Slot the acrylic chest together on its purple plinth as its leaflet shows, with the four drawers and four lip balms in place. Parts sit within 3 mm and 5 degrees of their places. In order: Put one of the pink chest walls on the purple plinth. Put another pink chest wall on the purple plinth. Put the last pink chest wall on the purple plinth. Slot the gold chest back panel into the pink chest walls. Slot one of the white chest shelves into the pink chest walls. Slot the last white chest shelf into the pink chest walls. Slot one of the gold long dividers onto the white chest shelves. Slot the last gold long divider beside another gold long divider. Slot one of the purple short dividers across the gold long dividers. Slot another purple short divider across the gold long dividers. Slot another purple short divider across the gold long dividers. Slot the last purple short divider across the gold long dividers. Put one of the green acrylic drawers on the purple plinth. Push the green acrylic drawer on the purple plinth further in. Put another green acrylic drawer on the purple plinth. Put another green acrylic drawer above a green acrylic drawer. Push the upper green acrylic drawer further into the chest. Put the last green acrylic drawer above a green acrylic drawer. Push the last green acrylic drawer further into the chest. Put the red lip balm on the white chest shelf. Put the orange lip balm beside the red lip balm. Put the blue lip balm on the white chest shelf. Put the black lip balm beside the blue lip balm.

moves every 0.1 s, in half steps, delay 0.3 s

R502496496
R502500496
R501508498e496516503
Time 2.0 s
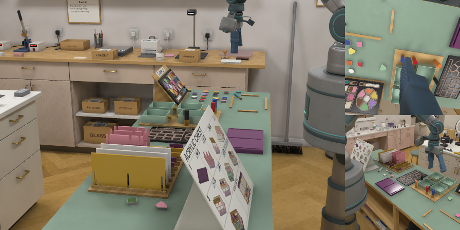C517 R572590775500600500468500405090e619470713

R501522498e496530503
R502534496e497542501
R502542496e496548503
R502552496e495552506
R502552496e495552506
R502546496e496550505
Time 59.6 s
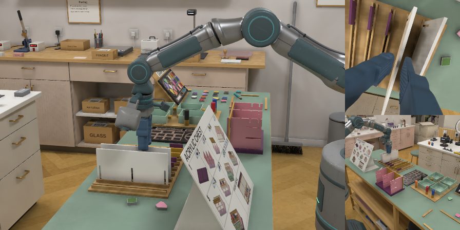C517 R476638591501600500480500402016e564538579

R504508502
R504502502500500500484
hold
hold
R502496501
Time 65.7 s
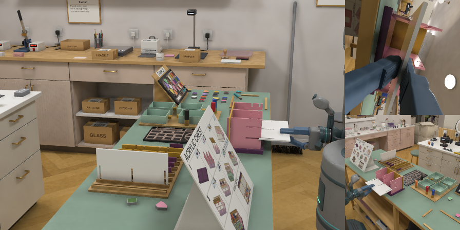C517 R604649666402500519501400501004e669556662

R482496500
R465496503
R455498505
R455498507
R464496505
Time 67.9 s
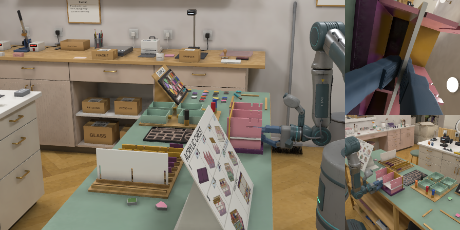C517 R578650671402500519500400500004e641555663

hold
hold
R505496498
R513492495
R533492491
R553490487500500500503
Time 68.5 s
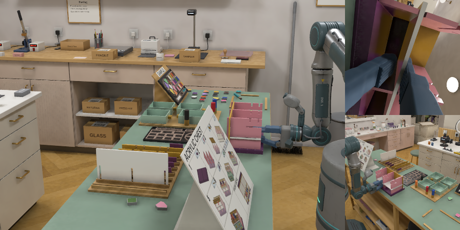C517 R578650672402500519500400500012e641555663

R571476490504502497500
R573452491510500494500
R542422487510492487500
R498404481510482483500
R455402470507472481500
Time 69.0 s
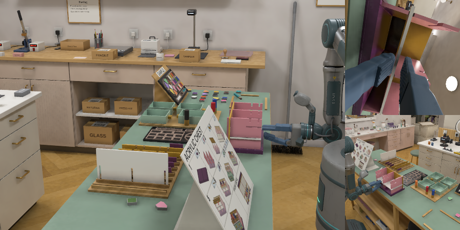C517 R591645670402501520498400498015e655549661

R432416457501464480500
R420432444496460480500
R416446435494458480500
R414458430492456479500
R414466426491454476500
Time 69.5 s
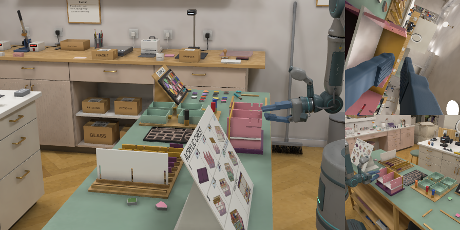C517 R579622660402520492481402492015e646520642

R413476423493454472500
R413482421497456470500
R416488420500458467500
R418492421503458466500
R417498423507458466500
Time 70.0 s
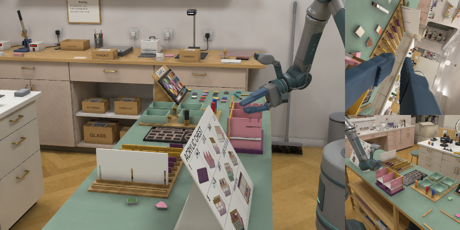C517 R558617643418538457463408488015e628510626

R416502425512460466500
R415504426518464467500
R415506426522466468500
R414508430526468473500
R413510432529470476500
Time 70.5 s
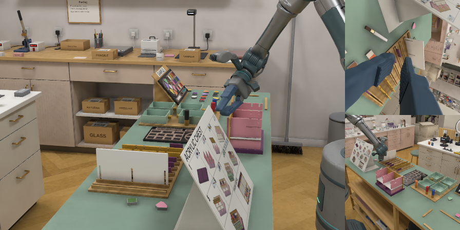C517 R536617625454564438444425464015e610508614

R414510435531472482500
R414512435532474484500
R412512434534476490500
R410514433535476492500
R412514434536476495500
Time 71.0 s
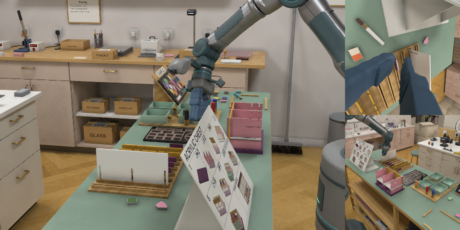C517 R511620607489587452445454430015e592513601

R412516434535476497500
R415518433535474501500
R417522432534474503500
R425524438531474504500
R438526448529476505500
